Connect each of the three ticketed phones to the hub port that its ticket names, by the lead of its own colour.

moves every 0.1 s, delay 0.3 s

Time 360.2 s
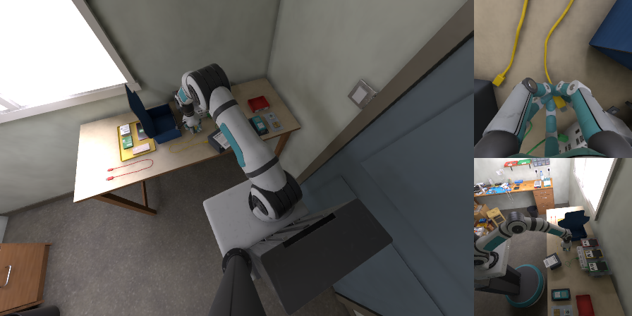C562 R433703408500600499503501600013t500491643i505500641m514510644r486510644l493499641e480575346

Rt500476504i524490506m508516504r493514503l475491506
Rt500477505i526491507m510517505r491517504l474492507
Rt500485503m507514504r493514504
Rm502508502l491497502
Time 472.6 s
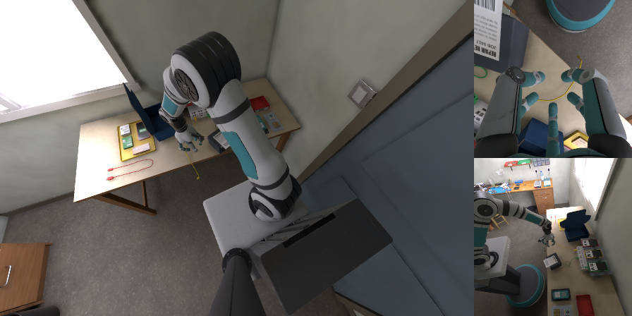C562 R440681365513599503403513480054t500465646i534489647m521528647r480528646l466489647e486545318

R502506480502482495500
R502506480503482494500
R502507481503482495500
R502508481504482495500
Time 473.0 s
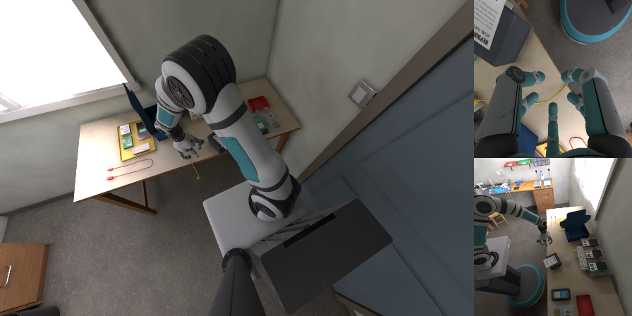C562 R440684357518598510413520455054t500465646i534489647m521528647r480528646l466489647e483544314

R503508480504483495500
R503508480505483495500
R502508481505482496500
R503508481505482496500
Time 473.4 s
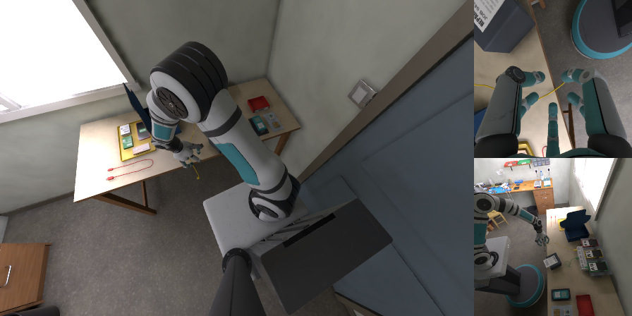C562 R441687349522595521430530435054t500465646i534489647m521528647r480528646l466489647e480544308

R503509481506483496500
R503510481506483496500
R503511482507483497500
R503512483507483497500
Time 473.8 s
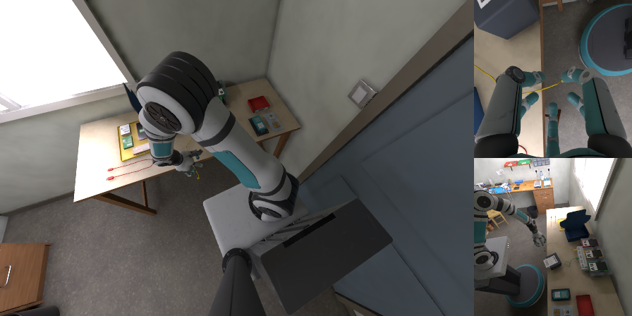C562 R441691341521592534452540422054t500465646i534489647m521528647r480528646l466489647e476545302

R503514483508483498500
R503515484509483498500
R504517486509483498500
R503519487510484499500
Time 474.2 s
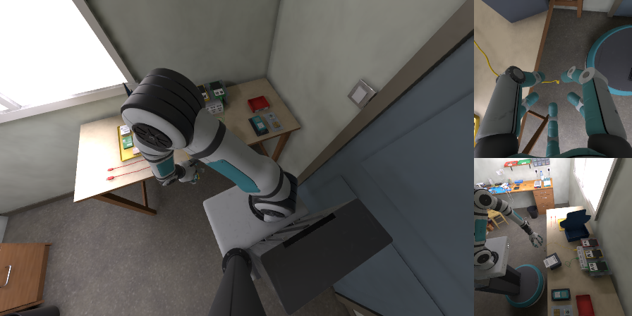C562 R442697334515586548475551417054t500465646i534489647m521528647r480528646l466489647e470548296

R504522489510485500500
R503523490510486500500
R502515494507491500500
hold
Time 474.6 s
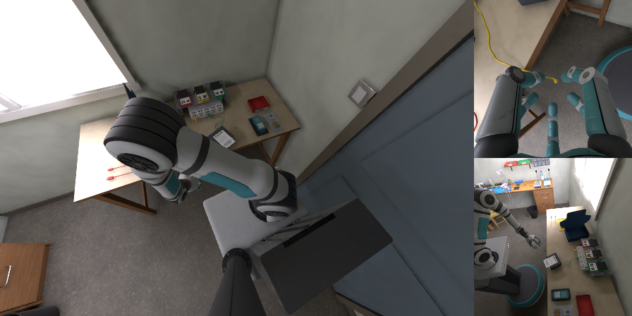C562 R443705329503578563496563422054t500465646i534489647m521528647r480528646l466489647e461556289

hold
hold
hold
hold
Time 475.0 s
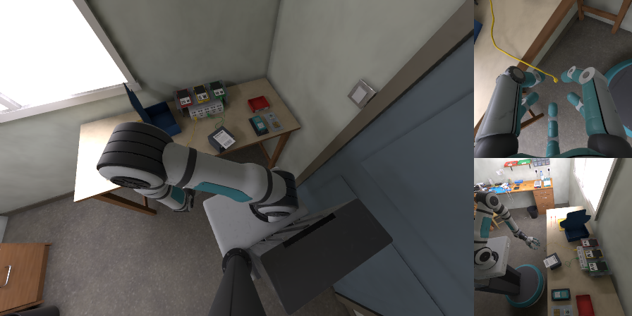C562 R443709328498574567502567426054t500465646i534489647m521528647r480528646l466489647e457561285

R502512498505494500500
R504526495510488501500
R504532493513486502500
R503531494513486503500
R504529495512486503500
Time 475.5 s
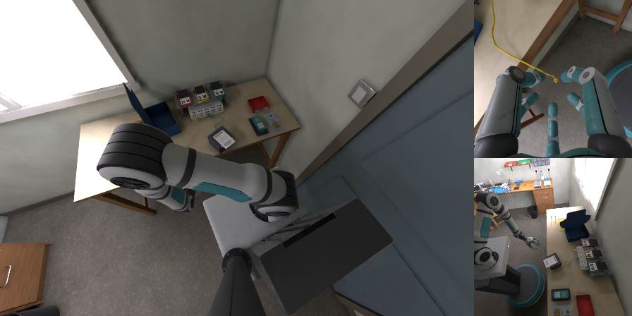C562 R443712327494571571506571430054t500465646i534489647m521528647r480528646l466489647e451569282

R504525496510488503500
R503515498506493502500
R501505499
hold
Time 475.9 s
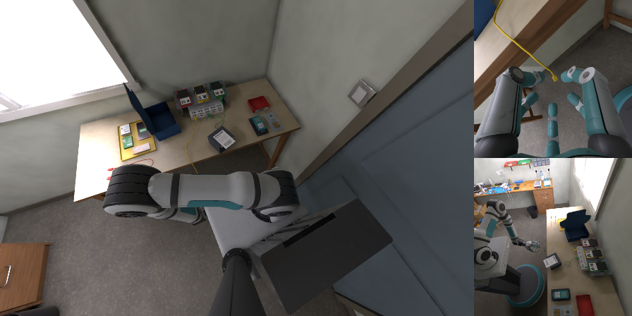C562 R444725326477556579516583446054t500465646i534489647m521528647r480528646l466489647e443592274

hold
hold
hold
hold
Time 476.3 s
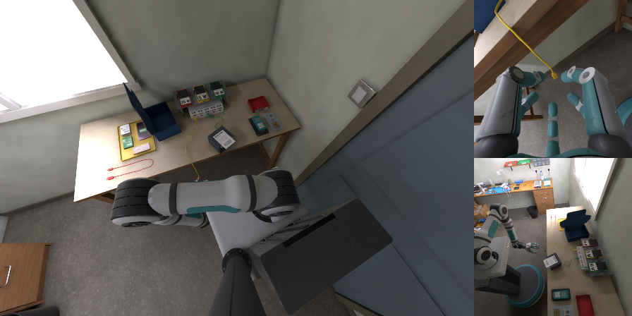C562 R444728325473553580517585450054t500465646i534489647m521528647r480528646l466489647e442595273

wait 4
R500503507500501506500t500503500i496501500m498497500r502497500l503501500
R499507513499502512500t500507498i490503497m494492497r506492497l510503497
R500509515499503515500t500501500i499500500m499499500r500499500l502501500
R500508514499503515500t500503499i495502498m497496498r502496498l505502498
R500508514499502514500t500499501i502499501m502502501r498502501l498499501
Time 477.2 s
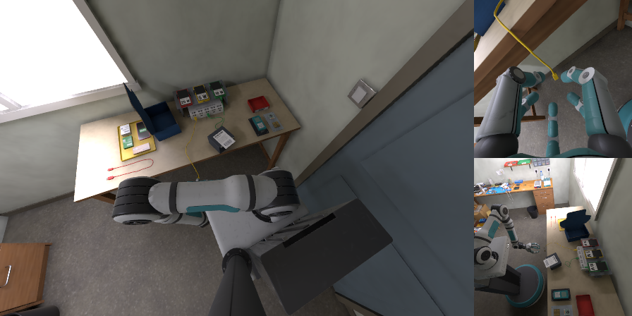C562 R443729328470551581509586449048t500468646i531490646m519526646r481526646l469490647e441598276

R499508514499502514500i501500501
R500508514499503515500
R499508514499503514500
R497507514499501508500
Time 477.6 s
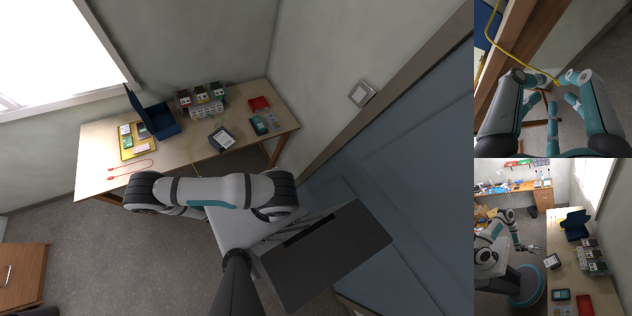C562 R443733334463545581489585448046t500469646i529490646m518525646r482525646l471491646e440606283

R495506513500500503500
R495506512
R495505512
R496504511
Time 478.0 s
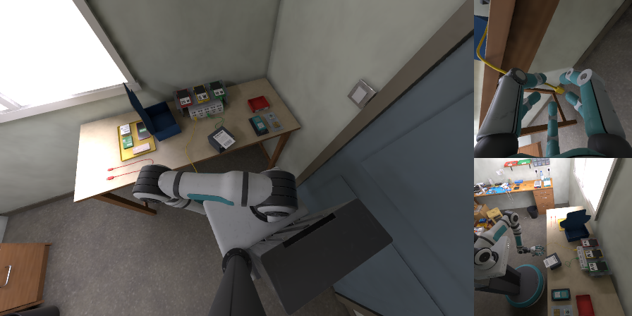C562 R441736339459541582476582447047t500468646i530490647m519525646r481525646l470490647e440612289

R497503508
R499502504
hold
hold
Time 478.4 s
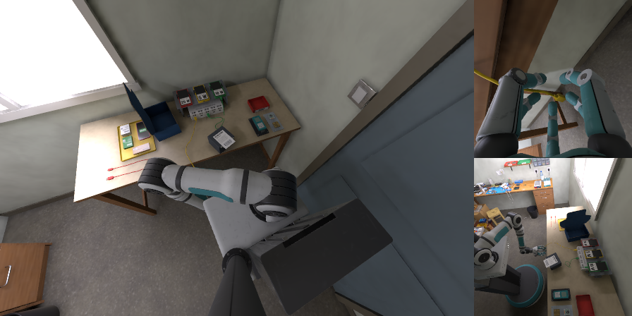C562 R439738344459540582476582448047t500468646i530490647m519525646r481525646l470490647e440614297

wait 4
R501498500501498499500t500503500i497501500m498498500r502499500l503501500
R500498500503497497500t500505500i495502500m497497500r502497500l505502500
R500498500503497495500m497497500
R500499499503497495500t500503500m498497500r502497501
